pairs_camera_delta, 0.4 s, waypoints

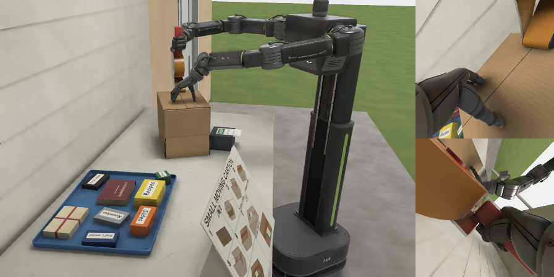R -177 -423 1719, -78 32 -54, 62 51 -60, 0, tips 30 53 86, 16 27 65, 5 25 64, -7 22 63, -19 25 64. L -105 -174 1670, -3 92 40, 100 1 5, 80, tips 14 7 104, 17 -84 105, 3 -87 104, -11 -85 102, -23 -84 88. Base. Camera 746, 1 -92 -40

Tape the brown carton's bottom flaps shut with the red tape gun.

R: position x=-1 y=+1 z=+0 rotation rx=+0.1 ry=-0.1 rz=+0.2 grip=+1 thumb thumb_x=-2 thumb_y=+13 thumb_z=-10 index index_x=+2 index_y=+10 index_z=-19 middle middle_x=+0 middle_y=+14 middle_z=-18 ring ring_x=-2 ring_y=+12 ring_z=-24 little little_x=+0 little_y=+10 little_z=-27 | L: position x=+1 y=+3 z=+2 rotation rx=+0.0 ry=+0.7 rz=-0.5 grip=-5 thumb thumb_x=+0 thumb_y=-3 thumb_z=+1 index index_x=+0 index_y=+0 index_z=+0 middle middle_x=+0 middle_y=+5 middle_z=+2 ring ring_x=+0 ring_y=+1 ring_z=+0 little little_x=+0 little_y=+1 little_z=+1 | base forward=+0 left=+0 turn_left=+0.0
